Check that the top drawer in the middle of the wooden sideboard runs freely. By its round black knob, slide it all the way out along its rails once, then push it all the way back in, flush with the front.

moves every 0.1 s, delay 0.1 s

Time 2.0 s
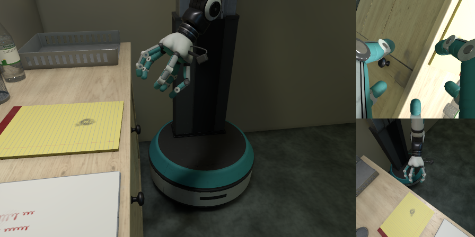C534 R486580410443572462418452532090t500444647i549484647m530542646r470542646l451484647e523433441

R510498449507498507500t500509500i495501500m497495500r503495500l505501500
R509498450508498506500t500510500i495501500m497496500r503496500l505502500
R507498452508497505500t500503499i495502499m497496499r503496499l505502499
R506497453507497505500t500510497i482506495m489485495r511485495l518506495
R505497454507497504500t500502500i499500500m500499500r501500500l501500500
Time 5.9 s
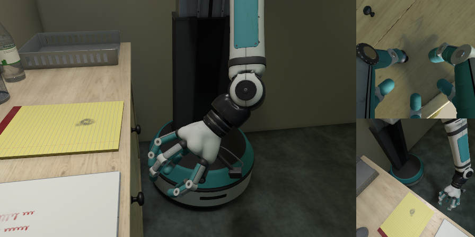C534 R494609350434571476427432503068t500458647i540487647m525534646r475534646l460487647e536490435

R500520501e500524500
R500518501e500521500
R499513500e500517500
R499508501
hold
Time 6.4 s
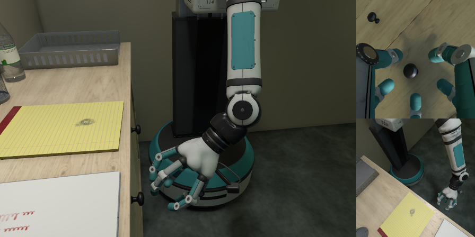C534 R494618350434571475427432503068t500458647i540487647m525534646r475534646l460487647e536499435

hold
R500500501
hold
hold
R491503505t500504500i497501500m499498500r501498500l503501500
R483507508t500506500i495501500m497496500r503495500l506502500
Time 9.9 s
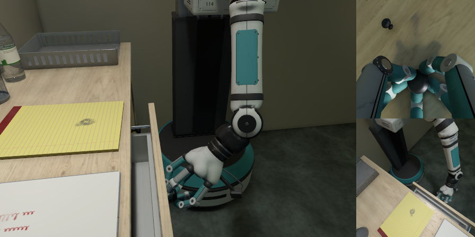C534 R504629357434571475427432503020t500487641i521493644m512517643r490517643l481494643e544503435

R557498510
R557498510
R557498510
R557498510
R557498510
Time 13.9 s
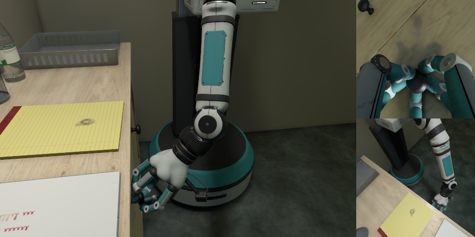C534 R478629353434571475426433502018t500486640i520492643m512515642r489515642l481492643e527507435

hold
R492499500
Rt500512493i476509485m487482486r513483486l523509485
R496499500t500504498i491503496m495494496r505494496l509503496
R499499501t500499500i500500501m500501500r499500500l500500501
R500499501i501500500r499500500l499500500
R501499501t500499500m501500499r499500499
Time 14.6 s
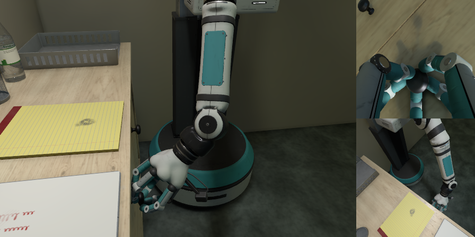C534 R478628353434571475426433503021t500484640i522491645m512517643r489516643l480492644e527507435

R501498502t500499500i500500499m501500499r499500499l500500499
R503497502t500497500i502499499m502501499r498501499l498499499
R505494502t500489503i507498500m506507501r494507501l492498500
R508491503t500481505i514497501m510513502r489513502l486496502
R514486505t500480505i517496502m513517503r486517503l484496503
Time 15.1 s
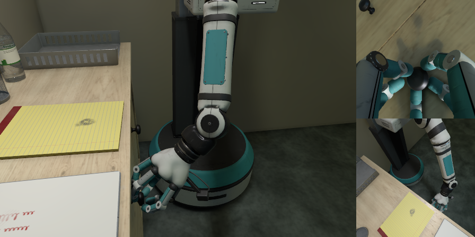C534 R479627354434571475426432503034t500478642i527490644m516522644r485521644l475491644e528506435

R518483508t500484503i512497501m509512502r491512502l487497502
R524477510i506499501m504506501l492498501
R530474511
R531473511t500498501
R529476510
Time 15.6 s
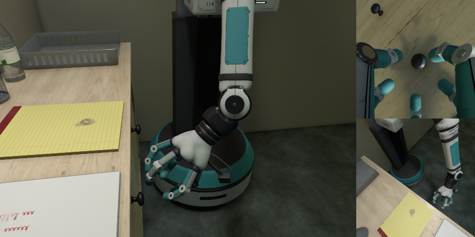C534 R494615358434571475427432503070t500458646i541487646m526535646r474535646l460487646e537489436

R524481508
R517487506
R509493504
hold
hold
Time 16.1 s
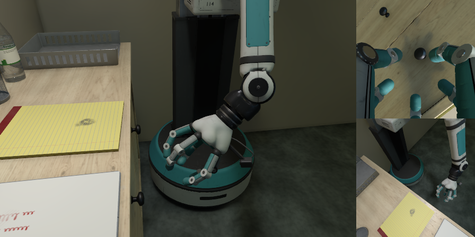C534 R502609361434571475427432503070t500457647i541487646m526535646r474535646l460487646e541483438

hold
hold
hold
hold
hold
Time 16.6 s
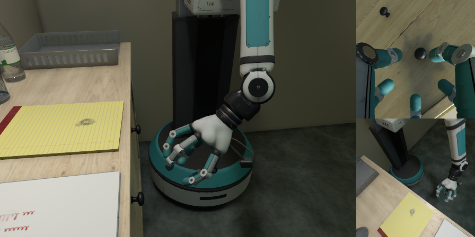C534 R502609361434571475427432503070t500457647i541487646m526535646r474535646l460487646e541483438

hold
hold
hold
hold
hold
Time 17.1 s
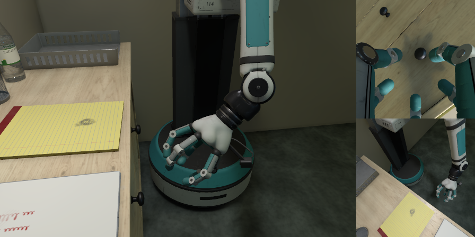C534 R502609361434571475427432503070t500457647i541487646m526535646r474535646l460487646e541483438

done
